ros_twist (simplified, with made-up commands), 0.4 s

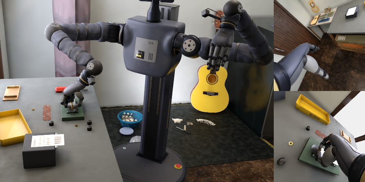R 505 -178 36, 0 1 -100, 60 -80 0, 2, tips 18 34 107, 18 57 108, 7 45 63, -10 43 56, -22 42 51. L 374 411 346, 0 0 -100, -100 0 0, 96, tips 15 12 123, 21 -106 124, 4 -106 125, -13 -107 122, -28 -104 102. Camera 1607 669 740, -83 -39 -40, -45 89 6

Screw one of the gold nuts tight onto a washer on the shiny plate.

right_twist: {linear: {x: -0.003, y: 0.002, z: 0.002}, angular: {x: -0.01, y: -0.01, z: -0.54}}
right_gripper: {position: 0.000}
right_thumb: {thumb_x: 0.000, thumb_y: 0.000, thumb_z: 0.000}
right_index: {index_x: 0.000, index_y: 0.000, index_z: 0.000}
right_middle: {middle_x: 0.000, middle_y: 0.000, middle_z: 0.000}
right_ring: {ring_x: 0.000, ring_y: 0.000, ring_z: 0.000}
right_little: {little_x: 0.000, little_y: 0.000, little_z: 0.000}
left_twist: {linear: {x: 0.000, y: 0.000, z: 0.000}, angular: {x: 0.00, y: 0.00, z: 0.00}}
left_gripper: {position: 0.096}
left_thumb: {thumb_x: 0.000, thumb_y: 0.000, thumb_z: 0.000}
left_index: {index_x: 0.000, index_y: 0.000, index_z: 0.000}
left_middle: {middle_x: 0.000, middle_y: 0.000, middle_z: 0.000}
left_ring: {ring_x: 0.000, ring_y: 0.000, ring_z: 0.000}
left_little: {little_x: 0.000, little_y: 0.000, little_z: 0.000}
